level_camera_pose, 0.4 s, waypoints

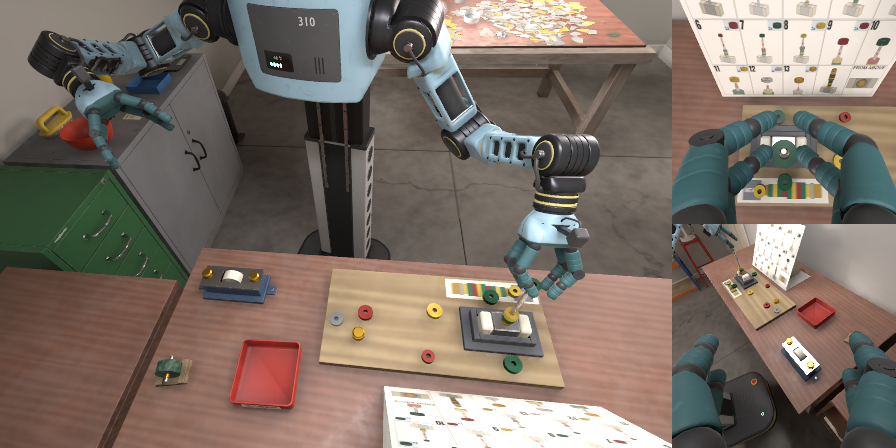R -414 391 568, 67 55 -50, -66 12 -74, 112, tips 19 -66 131, 19 66 131, -19 66 131, -19 -66 131. L 318 536 296, -6 82 -57, -99 0 11, 13, tips 19 16 130, 19 -14 129, -19 -18 130, -19 19 130. Base. Camera 775, -4 76 64, 100 6 0
R396598392567555450434512426112t500500500i500500500m500500500r500500500 L580634324494582443401500511013t500500500i500500500m500500500r500500500 B500500500

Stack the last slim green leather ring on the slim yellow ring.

L580647324t500501500i500500499m500505498r500494499
